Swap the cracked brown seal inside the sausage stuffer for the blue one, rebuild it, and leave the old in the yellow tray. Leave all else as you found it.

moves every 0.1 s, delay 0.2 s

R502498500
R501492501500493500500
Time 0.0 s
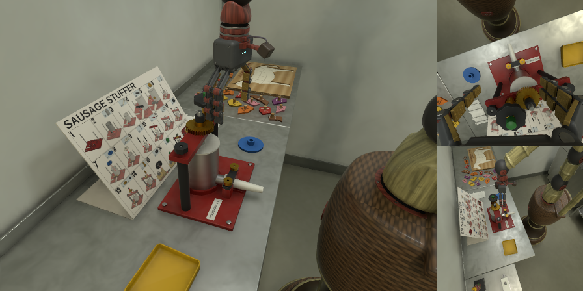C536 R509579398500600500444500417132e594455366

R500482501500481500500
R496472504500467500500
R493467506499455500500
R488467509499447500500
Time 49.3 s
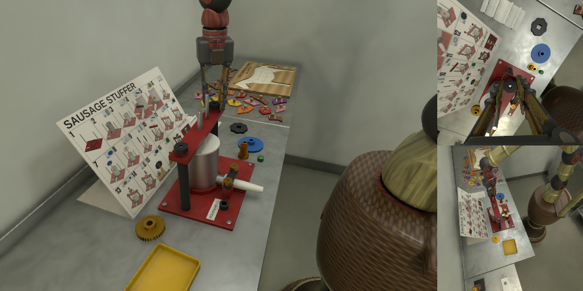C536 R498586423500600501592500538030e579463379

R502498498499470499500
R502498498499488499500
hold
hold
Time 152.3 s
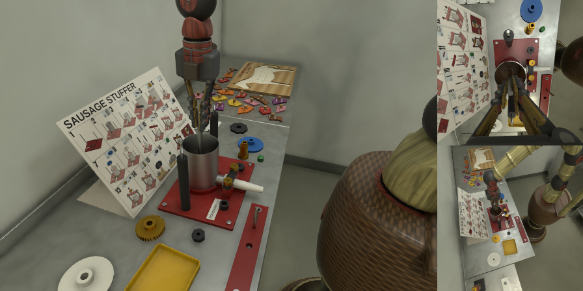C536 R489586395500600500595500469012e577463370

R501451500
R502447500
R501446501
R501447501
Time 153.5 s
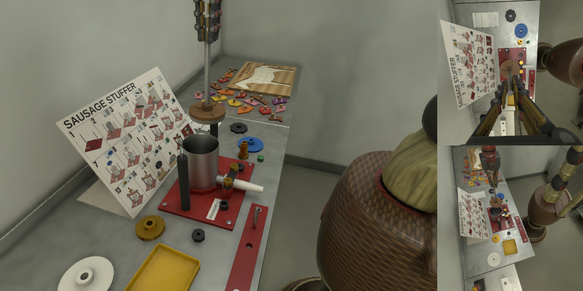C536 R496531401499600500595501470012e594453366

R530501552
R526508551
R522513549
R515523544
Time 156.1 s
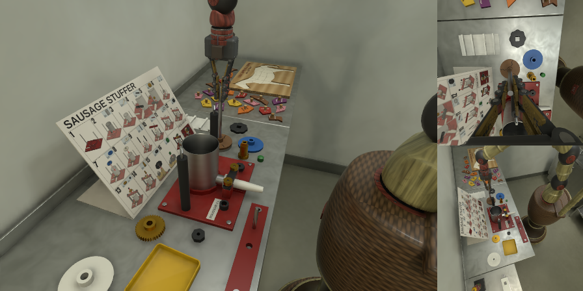C536 R503590447500600500595500469012e576469391

hold
hold
R501498500500500500534
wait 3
R502499499
hold
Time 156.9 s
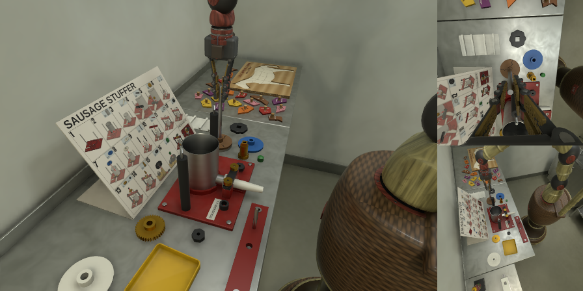C536 R503590447500600500595500469019e576469391

hold
hold
R501500500499500501500
R501508500495500502500
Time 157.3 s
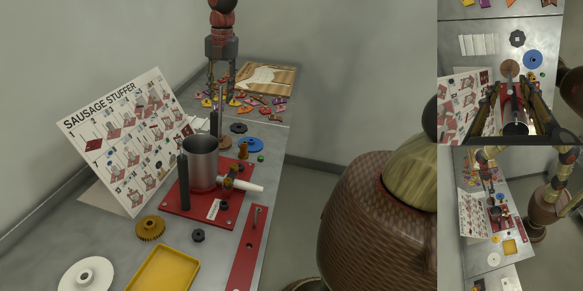C536 R503590447500600500595500469046e576469391

R502516500491500503500
R502522501486500504500
R501523501483500506500
R501523501481500507500
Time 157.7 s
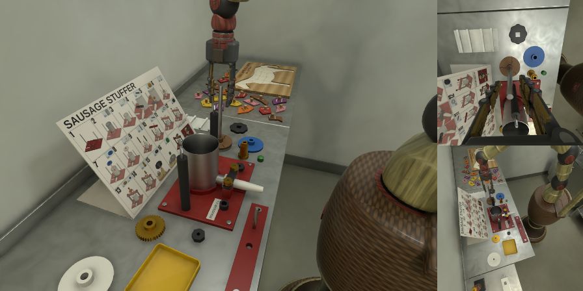C536 R503594447497600492595500469046e575470394

R502522501481500507500
R502523500481500507500
R501527500482501506500
R501534501487501504500
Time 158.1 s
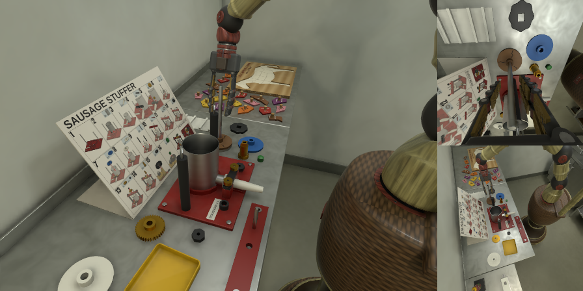C536 R503604447489594466595500469046e571479406

R501539502493500503500
R501535501
R502526500
R502513500
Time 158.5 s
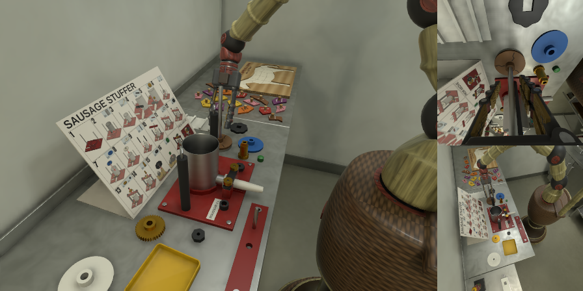C536 R503619448485586452595500469046e567491418

R501504499
hold
hold
hold
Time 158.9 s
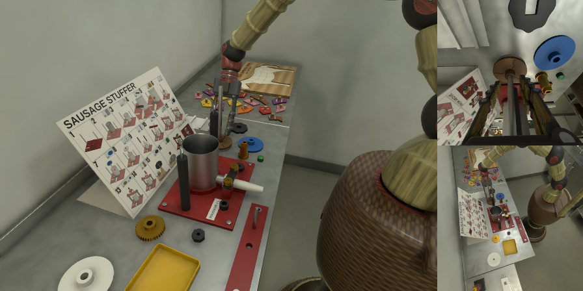C536 R503624449484586452595500469046e566495421

hold
hold
R500497498
hold
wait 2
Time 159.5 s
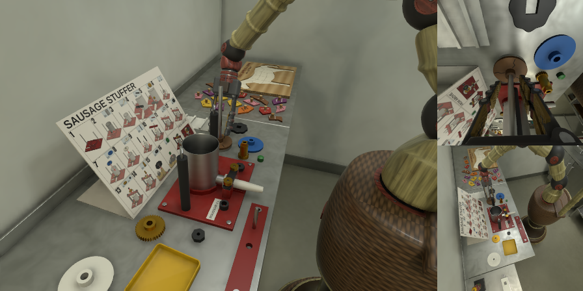C536 R503624448484586452595500469046e566495421

R501504498
R501509498
R501511498
R501509499
R501505498
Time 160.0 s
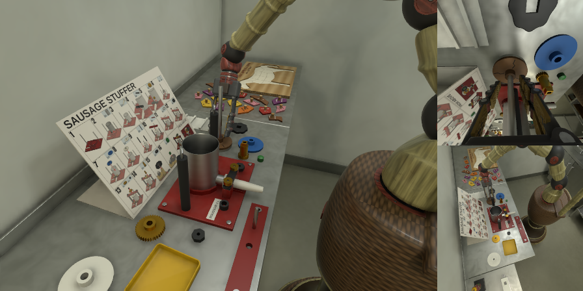C536 R503627448484586452595500469046e565497422

hold
hold
hold
hold
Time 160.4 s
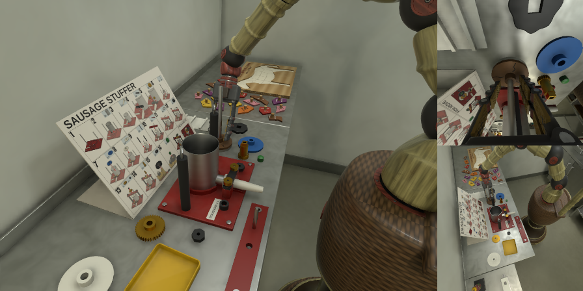C536 R503629448484586452595500469046e565498422

R501499500500500500470
hold
hold
hold
hold
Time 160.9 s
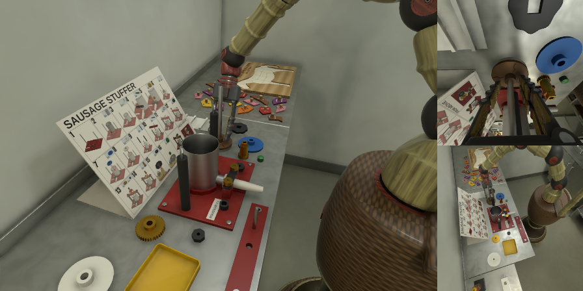C536 R503629448484586452595500469046e565498422

hold
hold
hold
hold
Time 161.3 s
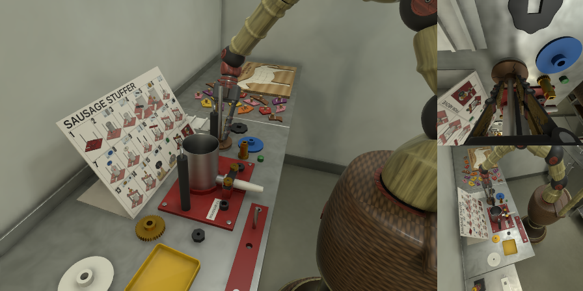C536 R503629448484586452595500469027e565498422

hold
hold
hold
R501492499
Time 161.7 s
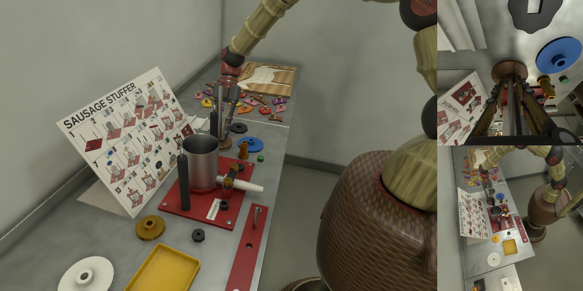C536 R503629448484586452595500469026e565498422

R501480499
R501466499
R500456499500500499500
R500452499
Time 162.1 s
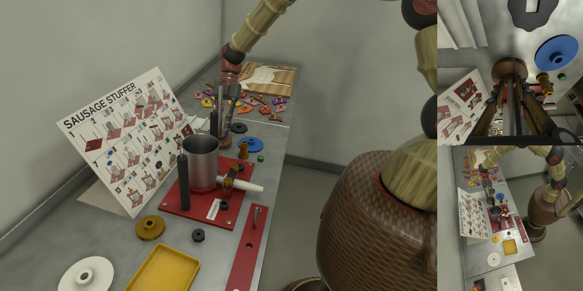C536 R503623448484586452595500469026e567494420

R500451499
R501452499
R500451500
R500451500
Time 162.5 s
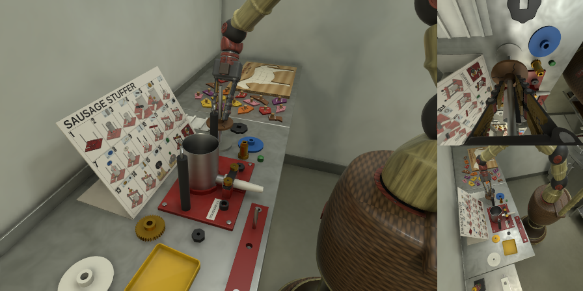C536 R503606448485587453595499468026e570487416

R500451500
R501452499
R500451499
R500451498
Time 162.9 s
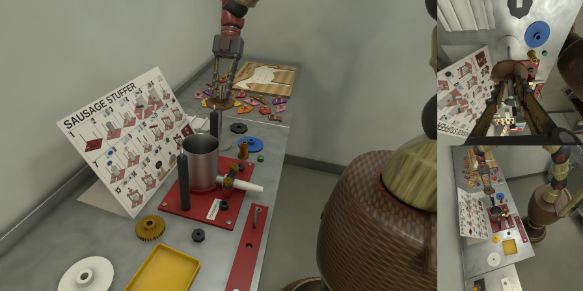C536 R503584448485587452595499469026e575477409

R500451494500498500500
R500457483500496500500
R499468466499495500500
R498481452499494500500
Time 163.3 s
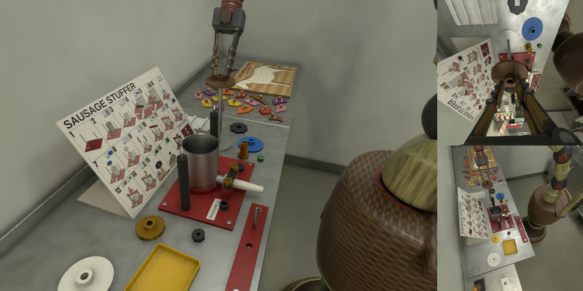C536 R503566445486587453596500471026e579471403

R499492444499493500500
R500500442500492500500
R501506442500492500500
R501509443499491500500
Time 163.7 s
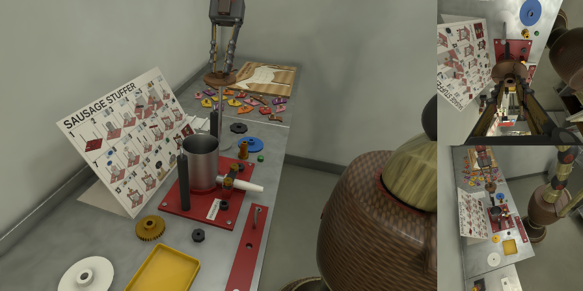C536 R502561427490587451598499478026e581466395

R501509443499491500500
R501510444499491500500
R500511444500491500500
R499512444500491500500
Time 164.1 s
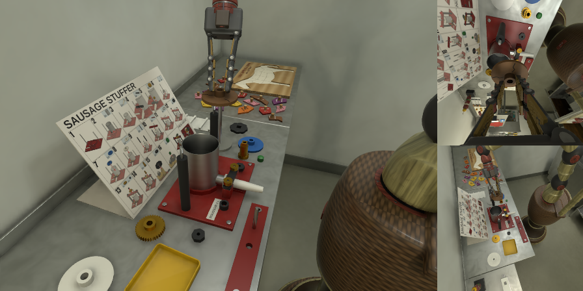C536 R502566401497587450600499492026e584462382

R496512445499491501500
R494513446499491501500
R491514447499491500500
R488515448500492500500
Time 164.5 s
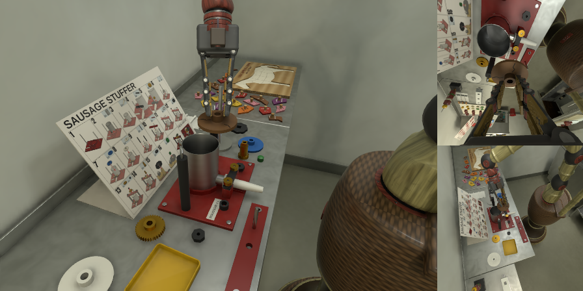C536 R500572378503587450600499505026e582461374

R486516449499493501500
R484518450499493501500
R482520451499494501500
R479522452499496501500
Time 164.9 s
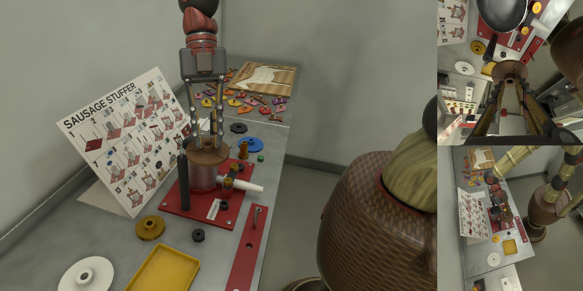C536 R495578360508587451599499515026e577463370

R479524454499498501500
R478526456
R478528458500500501500
R478532461
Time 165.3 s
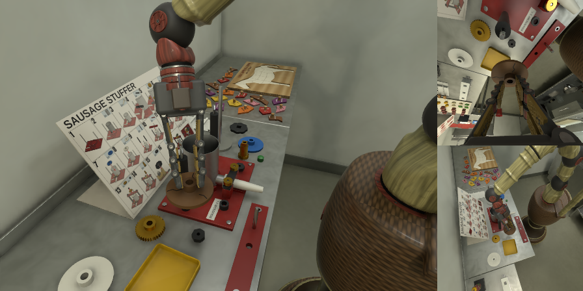C536 R485589338511587451598499521026e564470363

R479537465
R483542471
R487546478
R492543486
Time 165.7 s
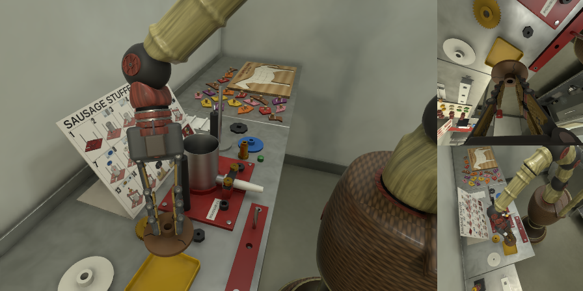C536 R477604323512587452598499521026e552479357

R497535494
R500522499
R502510501
hold
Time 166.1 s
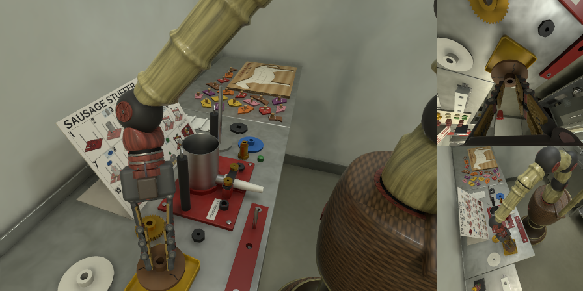C536 R474618319511587451598499521026e545486355

hold
R501498501
hold
hold
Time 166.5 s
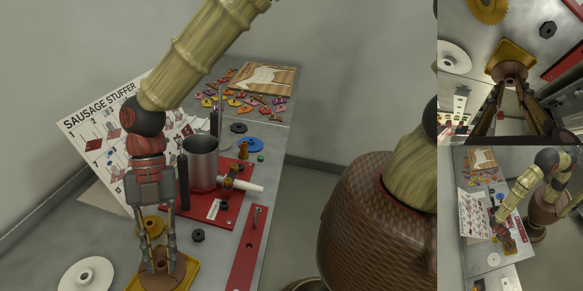C536 R474620319510587451598500521026e544488355

R502498501
R502498502
hold
hold
hold
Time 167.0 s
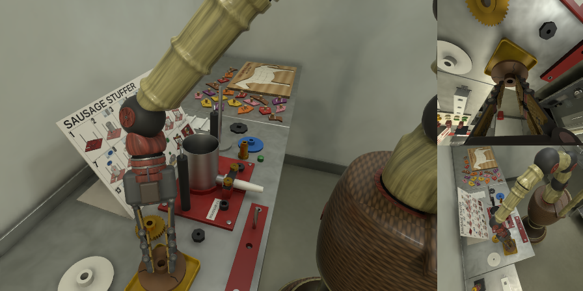C536 R474620319511587451598500521026e544488355

R502508500
R502517500
R502524500
R500521500
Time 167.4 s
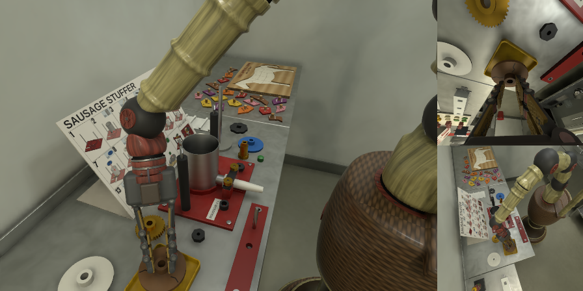C536 R475624320511587451598499521026e543490355

R501515501
R502509501
R502503501
hold
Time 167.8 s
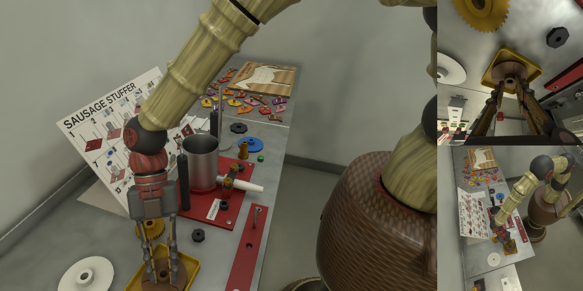C536 R474631320511587451598500521026e540494355

R502501500
hold
hold
R501498500
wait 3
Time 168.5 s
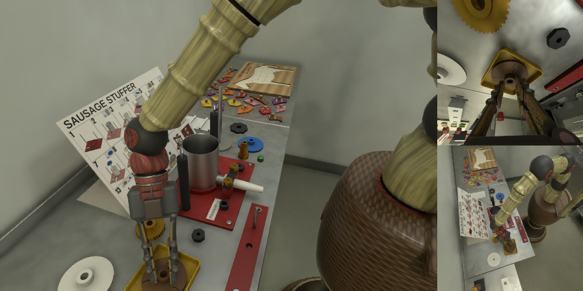C536 R474631320511587451598500521026e539494355

hold
R502498500500500500519
hold
hold
hold
